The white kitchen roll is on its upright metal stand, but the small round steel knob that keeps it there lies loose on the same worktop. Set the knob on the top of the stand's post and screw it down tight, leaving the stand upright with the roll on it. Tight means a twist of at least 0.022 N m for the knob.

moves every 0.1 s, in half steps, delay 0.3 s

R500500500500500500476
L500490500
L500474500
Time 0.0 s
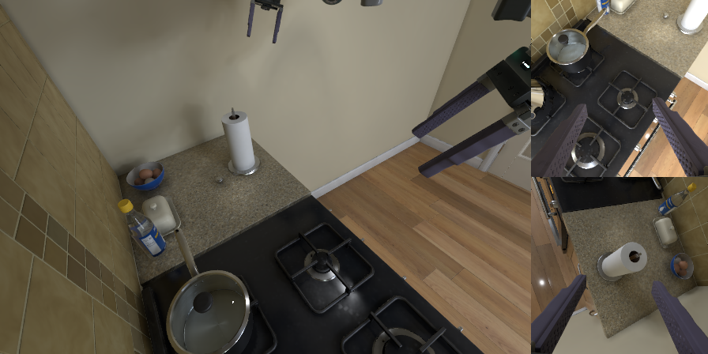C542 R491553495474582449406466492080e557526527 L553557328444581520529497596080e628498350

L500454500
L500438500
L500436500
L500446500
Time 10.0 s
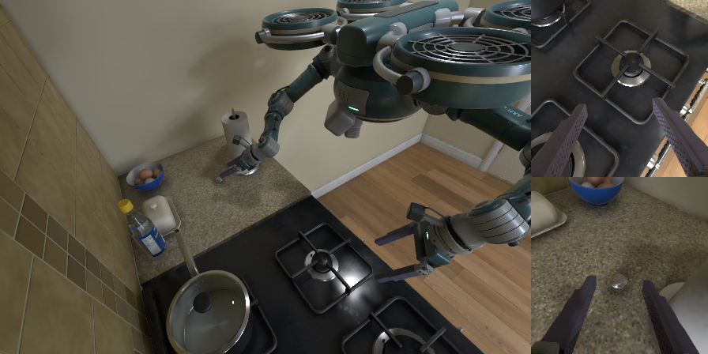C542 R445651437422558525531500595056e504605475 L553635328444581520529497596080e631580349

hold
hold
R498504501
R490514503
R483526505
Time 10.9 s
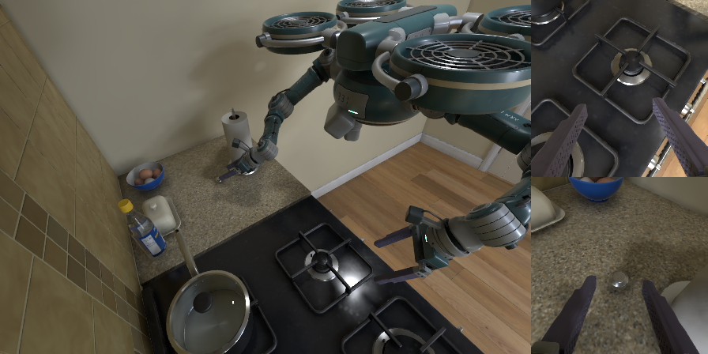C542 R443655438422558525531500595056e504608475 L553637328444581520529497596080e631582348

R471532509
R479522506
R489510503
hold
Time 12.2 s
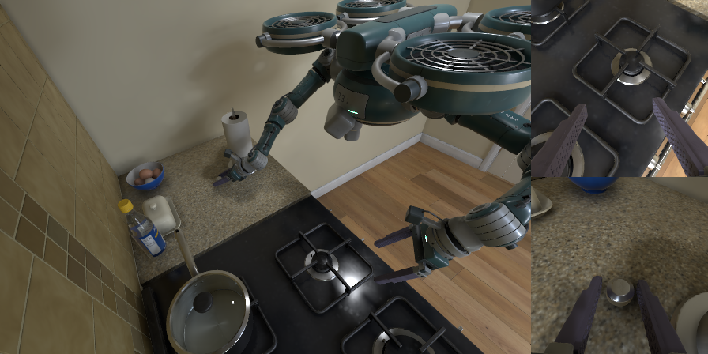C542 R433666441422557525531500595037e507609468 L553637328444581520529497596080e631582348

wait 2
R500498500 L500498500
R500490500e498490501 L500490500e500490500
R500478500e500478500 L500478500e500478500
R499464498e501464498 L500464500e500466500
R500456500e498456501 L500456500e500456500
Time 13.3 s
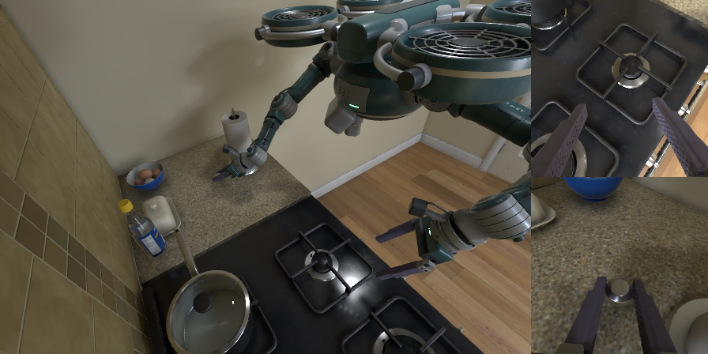C542 R433660441422557525531500595031e507603469 L553631328444581520529497596080e631576348

R500454500e500454500 L500454500e500452500
R500458500e501456498 L500456500e500456500
R500456500e501456498 L500458500e500456500
R500456500e500454500 L501456502e500456500
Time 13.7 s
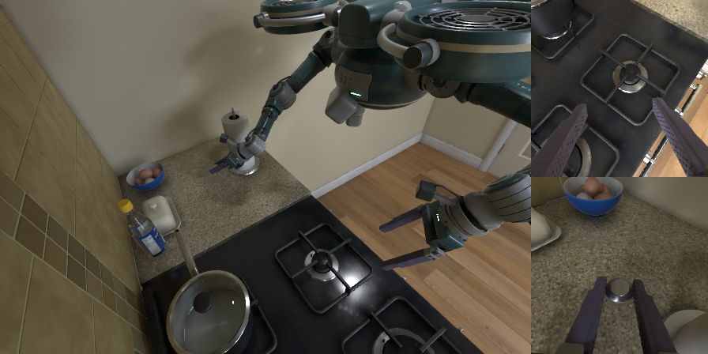C542 R433649441422557525531500595031e506594470 L553620328445581520529497596080e631566348

R500454500e498454501 L500454500e500454500
R500454500e500454500 L500454500e500454500
R500454500e501454498 L500454500e500454500
R500454500e501454498 L500454500e500454500
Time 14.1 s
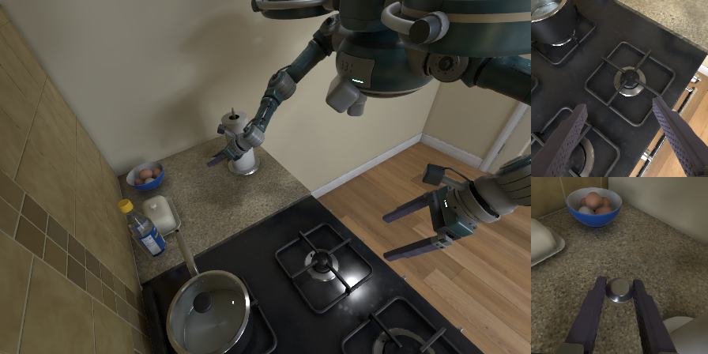C542 R433640441422557525531500595031e506585470 L552611328444581519529497596080e631557348

R500454500e500454500 L500456500e500454500
R500454500e498454501 L500454500e500454500
R500456500e500456500 L500456500e500456500
R500458500e501456498 L500458500e500458500
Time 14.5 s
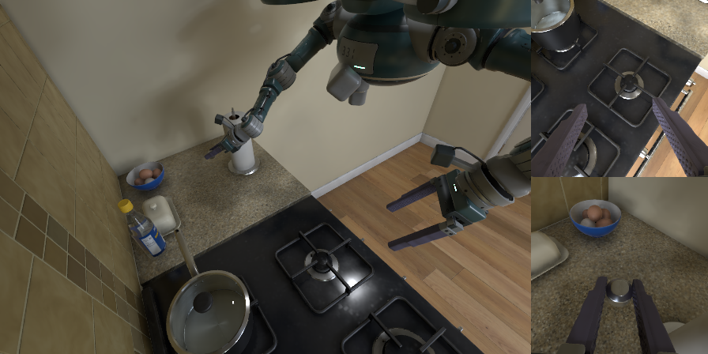C542 R433631441422557525531500595030e506575469 L553602328444581520529497596080e631548348

R500464500e505458494 L500464500e498462501
R500474500e506464492 L500474500e500470500
R500486500 L500488500
hold
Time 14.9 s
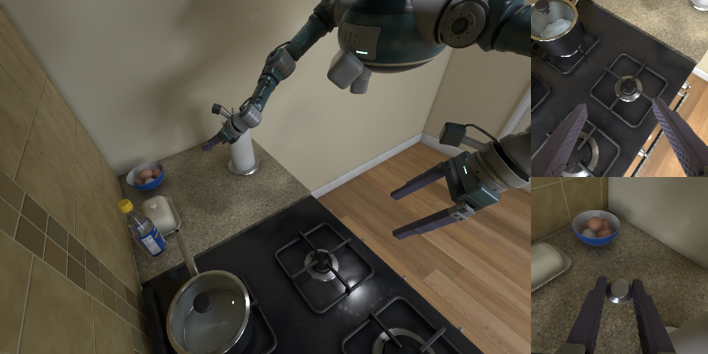C542 R433622441422557525531500595030e506566469 L552593328444581519529497596080e631539348

hold
R500498500
hold
L500498500
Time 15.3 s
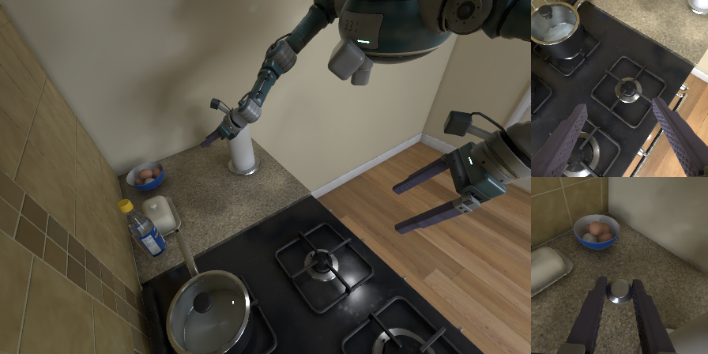C542 R433619441422557525531500595030e507562468 L552590328444581520529497596080e630535348

hold
Re495490497
Re491482497
Re488478495
Re488480495
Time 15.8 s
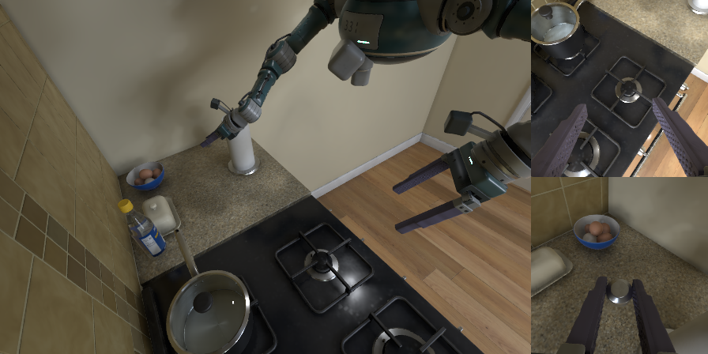C542 R433619441422557525531500595030e507562469 L552589328444581520529497596080e630535348

hold
Re491482492
Re491476492
R499486496500486500500
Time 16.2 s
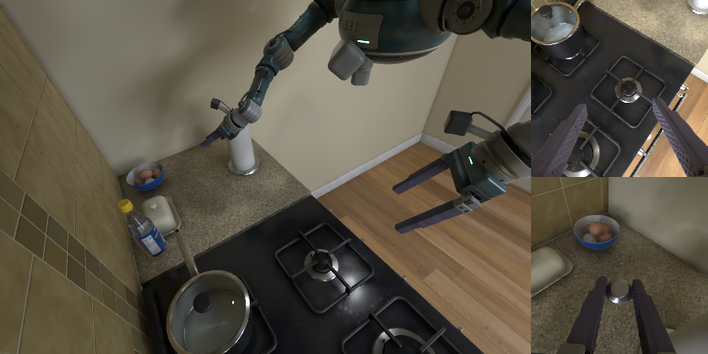C542 R433619441422557525531500595030e505558468 L552589328444581520529497596080e630535348

R498472494501470498500
R497456497502450499500
R501448496500438500500
R506444498500428500500
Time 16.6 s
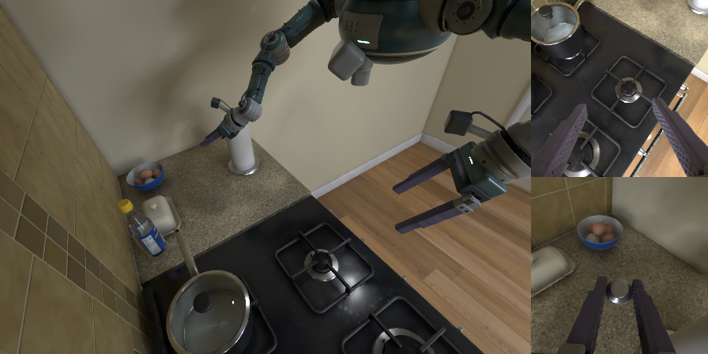C542 R433617440420557521525500597030e503554468 L553589328444581520529497596080e630535348

R511444501500424500500e492438626
R515448508500422500500
R521454515499422498500
R526460524500422500500
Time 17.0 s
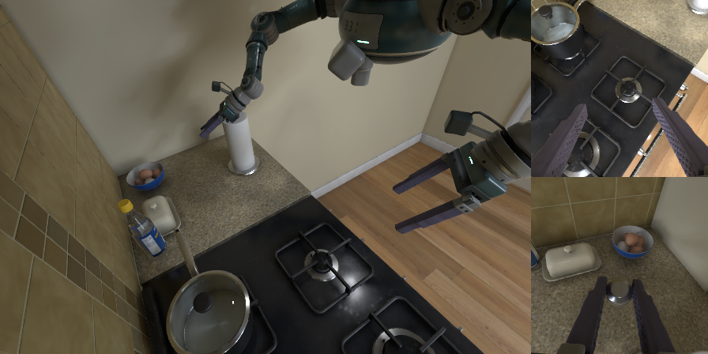C542 R433607440419557486483499599030e495544490 L553589328444581520529497596080e630535348

R531464533500422500500
R534468544498422501500
R537472554498422501500e525476543 Le500498500
R545482566500422500500e519500530 Le501498502
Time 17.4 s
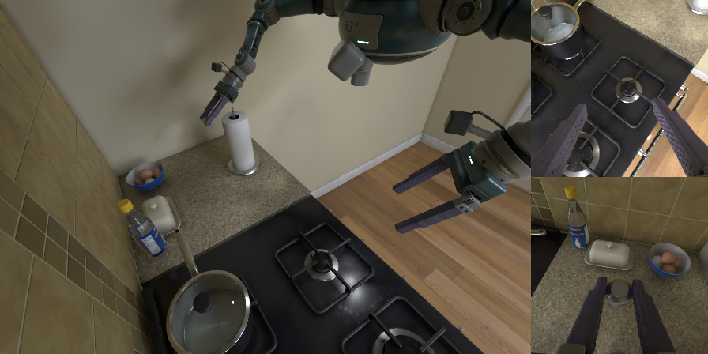C542 R439598444441558444430500572030e501532516 L553589328444581520529497596080e630535348

R553494580504424499500e510518514
R554496590502428499500
R552500591500434500500
R544500577500446500500
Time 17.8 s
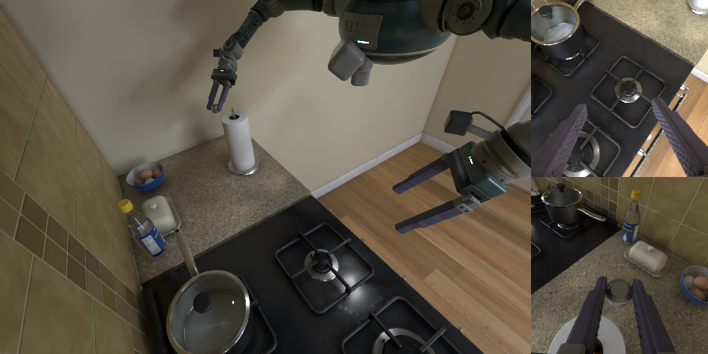C542 R446594455473557423406500533030e504530522 L552589328444581520529497596080e630535348

R534502557500460500500
R520502534500474500500
R508502514
hold
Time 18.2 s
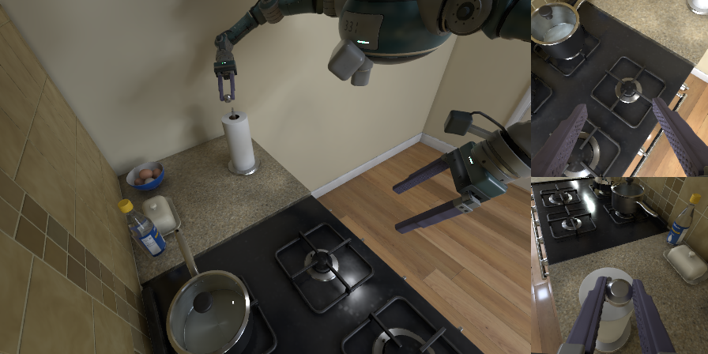C542 R456593472506558419400500492030e503534520 L552589328444581520529497596080e630535348

R499500498
hold
hold
R502500485
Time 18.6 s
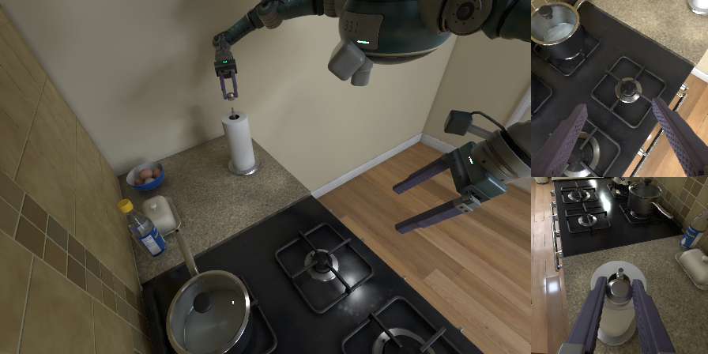C542 R458594475513558419401500484030e501537516 L552589328444581520529497596080e630535348

R503500470502500501500
R507502452504500501500
R505502448506500500500
R505504455507500502500
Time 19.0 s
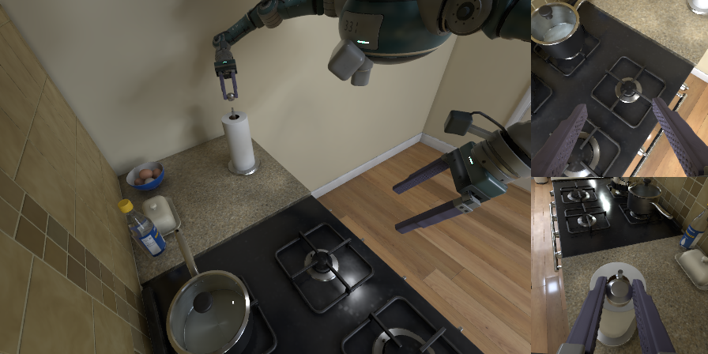C542 R458594472513558420401500484030e501536517 L553589328444581520529497596080e630535348

R503504470507500502500
R502504485
hold
hold
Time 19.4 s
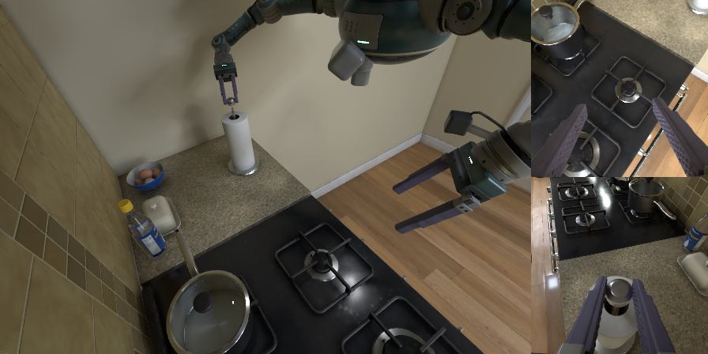C542 R459595464512561422401500484030e501533517 L552589328444581520529497596080e630535348

hold
R501502502
R501506502
R500510500
R499510498
R500510500
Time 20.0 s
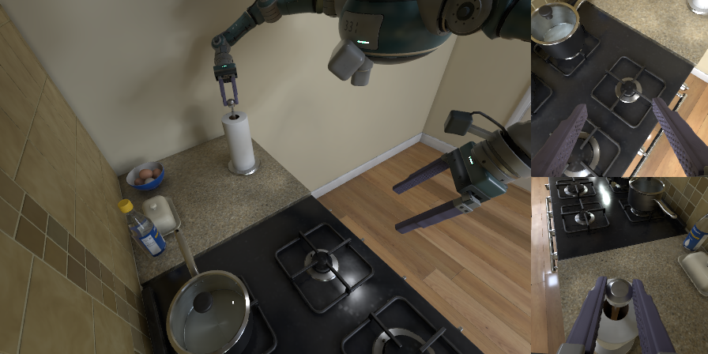C542 R460595463512562423401500484030e501533517 L552589328444581520529497596080e630535348

R501508502
R500500500
hold
hold
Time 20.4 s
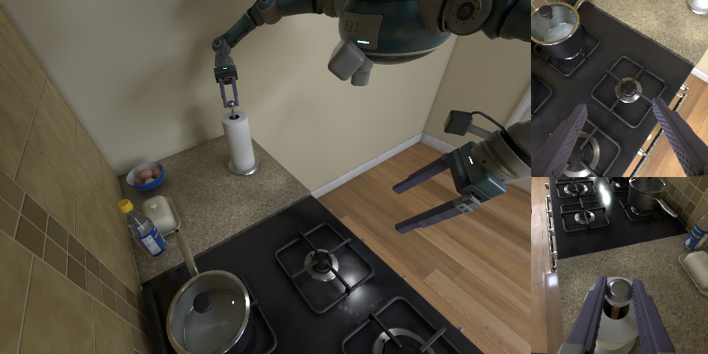C542 R459597462513562422401500484030e501534516 L552589328444581520529497596080e630535348

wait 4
R502498501
R502496501
hold
R502500499
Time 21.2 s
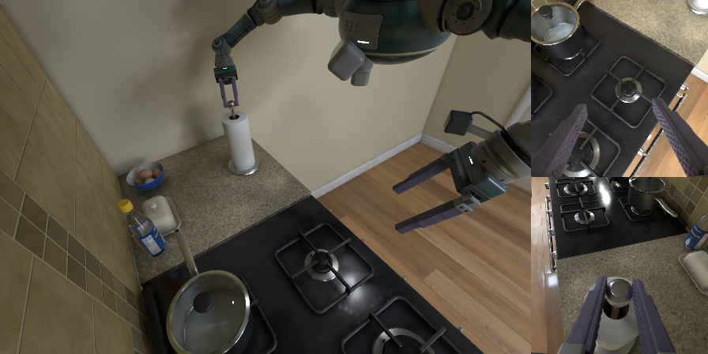C542 R459597462512562423401500484030e501534517 L552589328444581520529497596080e630535348

R502504499
R500506500
R500506500
R500500500
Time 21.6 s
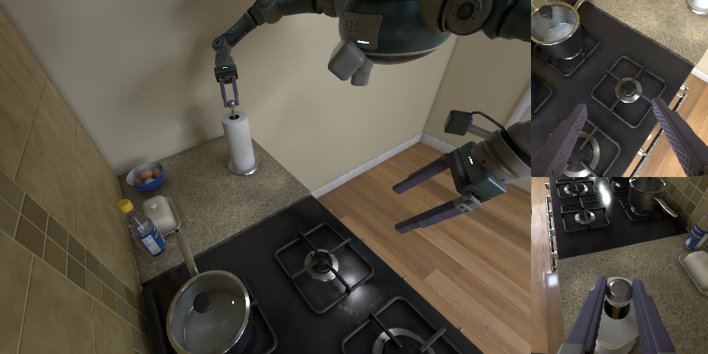C542 R460596462512562423401500484030e501534517 L552589328444581520529497596080e630535348

hold
hold
hold
hold
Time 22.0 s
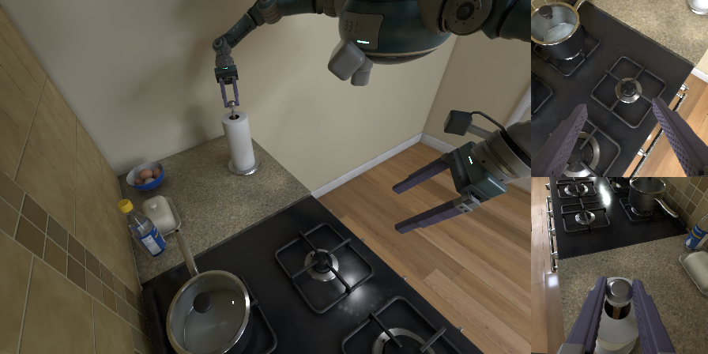C542 R460597463512562423401500484030e501534517 L552589328444581520529497596080e630535348

hold
hold
R500502500
hold
R500504500
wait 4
R499504498
hold
R498504501
R499504502
R501504502
hold
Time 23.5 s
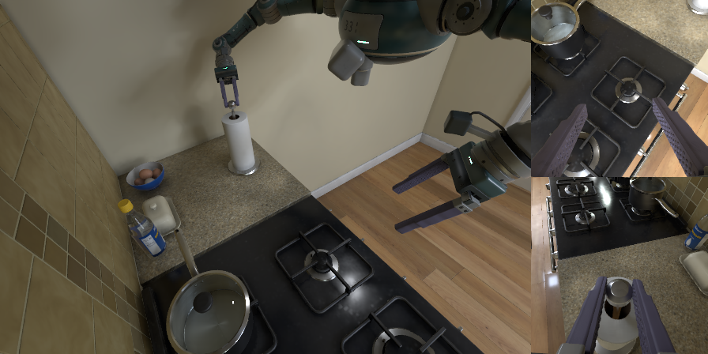C542 R460597463513562423401500484030e501534517 L552589328444581520529497596080e630535348

R502504501
hold
R504504501
R504504499
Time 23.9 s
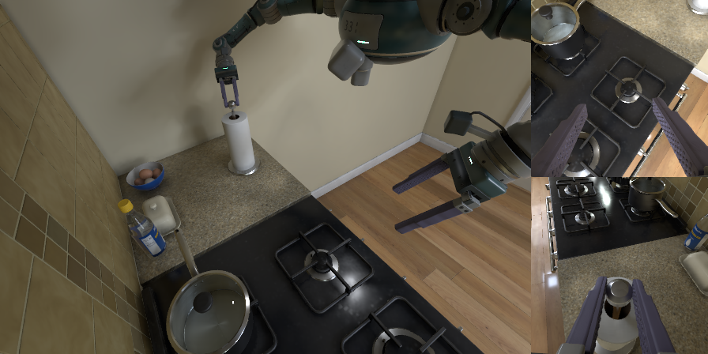C542 R460597463512562422401500484030e501534517 L552589328444581520529497596080e630535348

R503504497
hold
R501504496
R499504496
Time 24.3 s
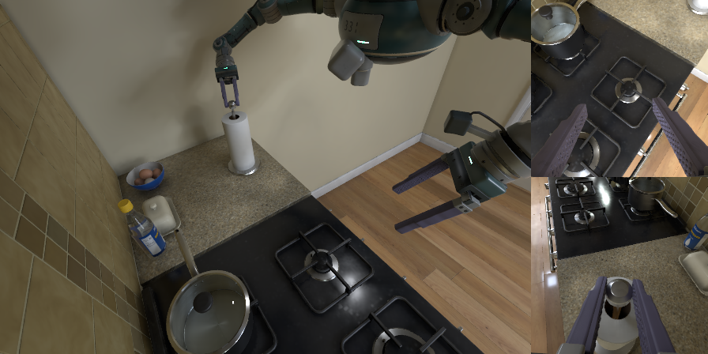C542 R460597463512562423401500484030e501534518 L552589328444581520529497596080e630535348

hold
R497504497
R498504499
R496504501
R500500500
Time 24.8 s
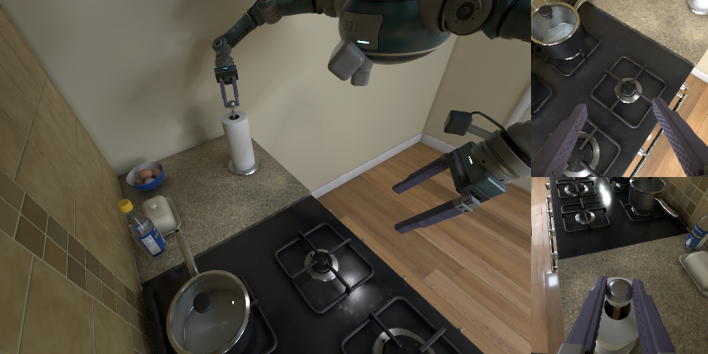C542 R460597462513562423401500484030e501534517 L552589328444581520529497596080e630535348

R502500499
R502502499
R500504500
R500504500
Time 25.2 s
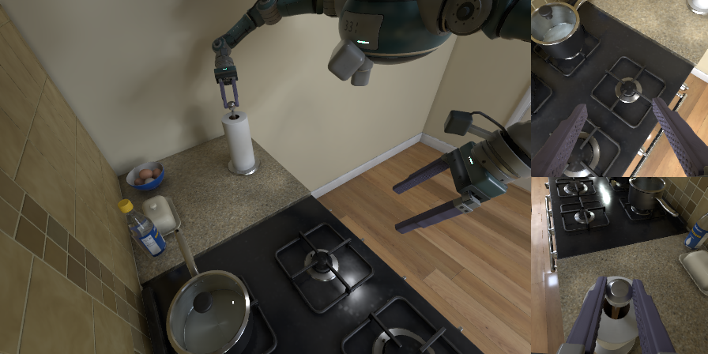C542 R460597462512562423401500484030e501534517 L552589328444581520529497596080e630535348

R500504500
R500504500
R500506500
hold
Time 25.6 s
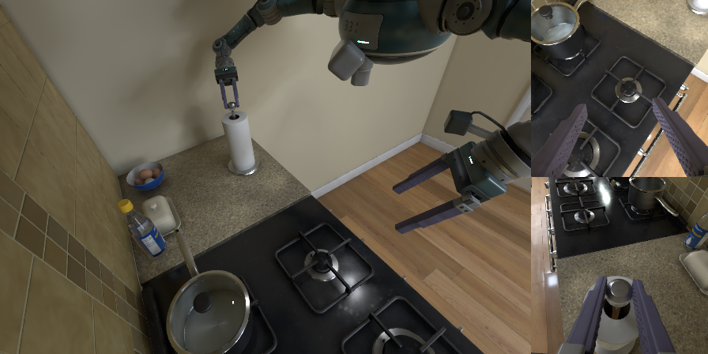C542 R460598462512562423401500484030e501534517 L552589328444581520529497596080e630535348

R502506499
R502508499
hold
R502506499
R502504499502500499500
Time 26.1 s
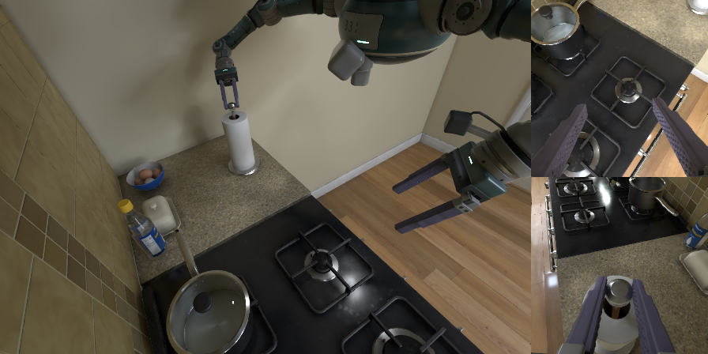C542 R460598462512562423401500484030e501535516 L552589328444581520529497596080e630535348

hold
hold
R500500500500500500500
hold
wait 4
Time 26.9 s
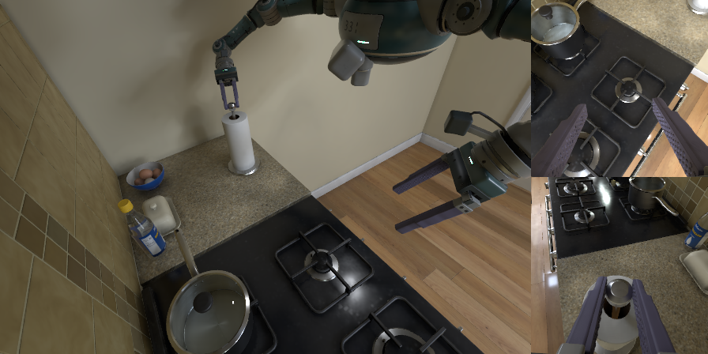C542 R460598462512562423401500484030e501535516 L552589328444581520529497596080e630535348

Re504510505
hold
Re507518508
hold
Re509520508
hold
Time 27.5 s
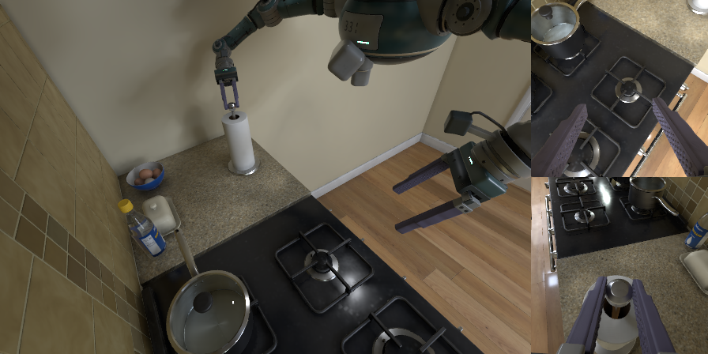C542 R460598462513562423401500484030e501536517 L552589328444581520529497596080e631535348

Re508520506
hold
Re509524503
hold
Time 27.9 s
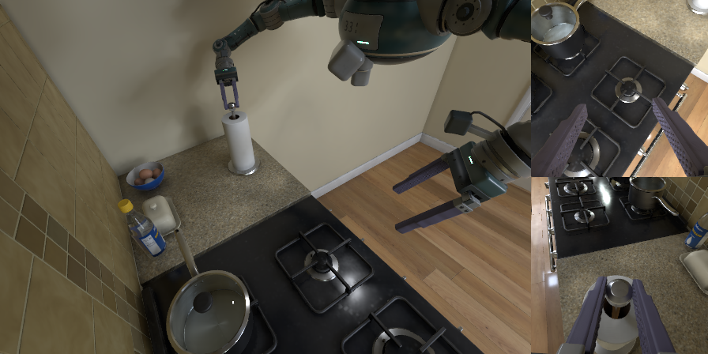C542 R460598462513562423401500484030e503539518 L552589328444581520529497596080e631535348

Re509520502
Re506520500
hold
Re506520498
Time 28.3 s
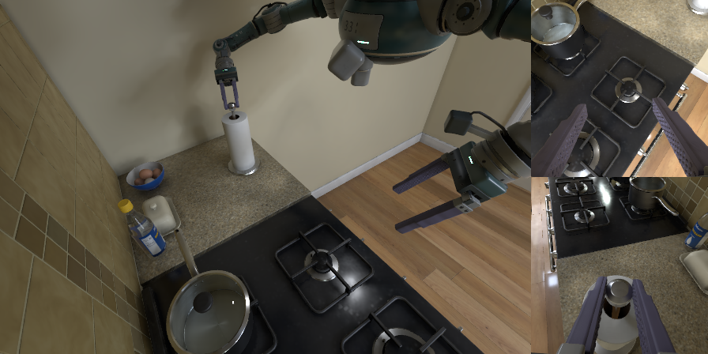C542 R460598462513562423401500484030e504543519 L552589328444581520529497596080e630535348

Re507522496
Re507524494
Re507522494
R498500501498514501500
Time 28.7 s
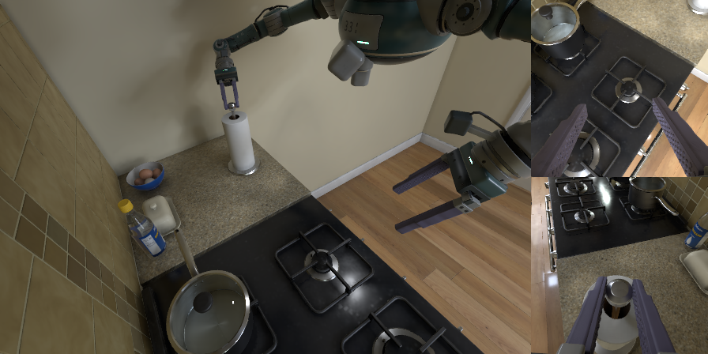C542 R460598462513562423401500484030e505546519 L552589328444581520529497596080e631535348

R496500501496530501500
R494498500494550502500
R492498500492564502500
R492496500490572503500
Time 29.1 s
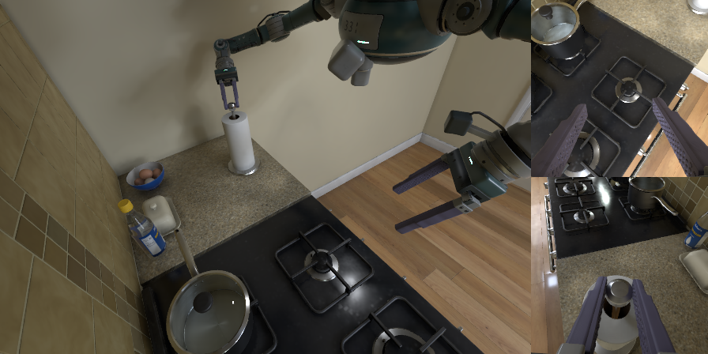C542 R460598462508562422401500490030e509550522 L552589328444581520529497596080e630535348

R494494500490574503500
R494494500492574500500
R492496500496574499500
R489496505498578499500
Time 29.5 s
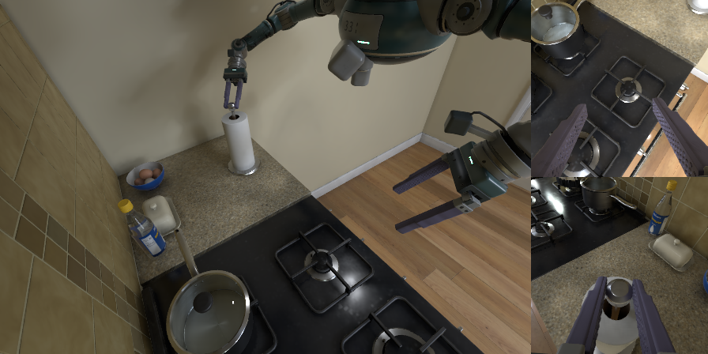C542 R458598462472558423406499533030e518537535 L553589328445581520529497596080e630535348

R488496510498580501500e520572503
R491498511500580500500e528626488
R495498510500578500500
R497498509500578500500
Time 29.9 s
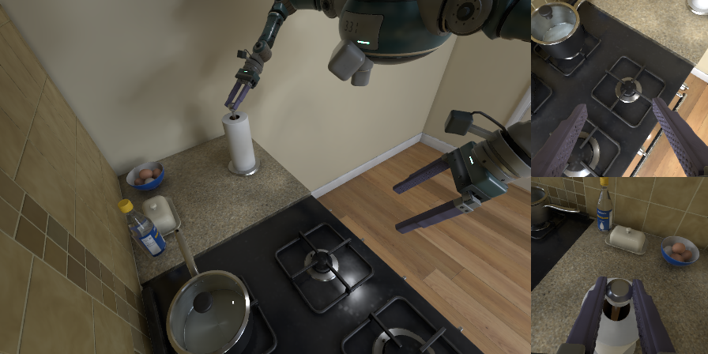C542 R457598463441556442429500571030e518533536 L553589328444581520529497596080e630535348

R499498511498578501500
R499498511498576501500e504608380
R501498510498570501500e499578379
R502498508498558501500e496550397
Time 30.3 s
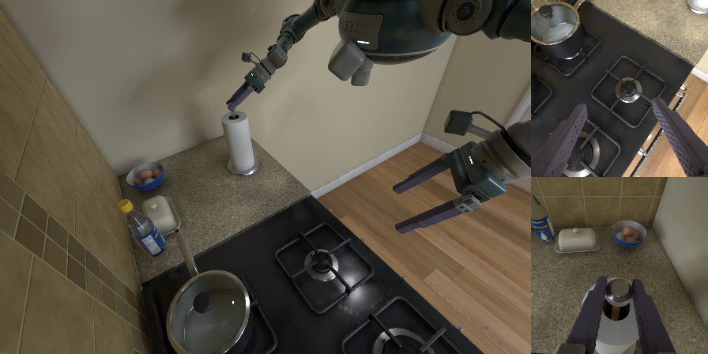C542 R456598464420557480476499597030e522560528 L553589328444581519529497596080e630535348

R504498505498544501500e494526423
R503498503500528500500
R502498501500514500500
hold
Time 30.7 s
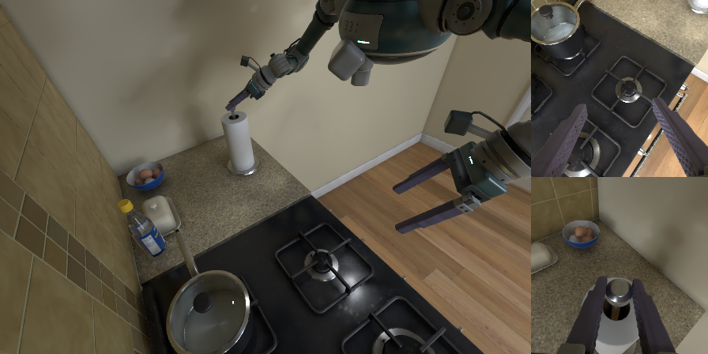C542 R456598466420557522526500596030e521578502 L553589328444581519529497596080e631535348

R500498500
hold
R500500500
hold
